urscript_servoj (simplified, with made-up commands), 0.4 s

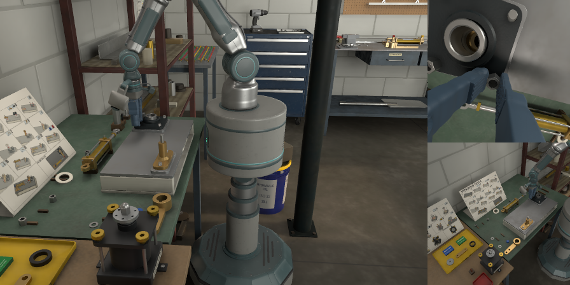R joints -23 26 124 1 31 20, 435 169 926, -1 0 -100, -3 100 0, 18. Torso joints 207. Base. Camera -32 1458 1441, 11 -91 -41, -99 -12 0
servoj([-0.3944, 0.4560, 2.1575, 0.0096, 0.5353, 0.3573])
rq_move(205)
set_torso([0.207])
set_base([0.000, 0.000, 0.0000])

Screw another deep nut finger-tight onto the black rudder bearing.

servoj([-0.3890, 0.4586, 2.1490, -0.0059, 0.5421, 1.2828])
rq_move(255)
set_base([0.000, 0.000, 0.0002])
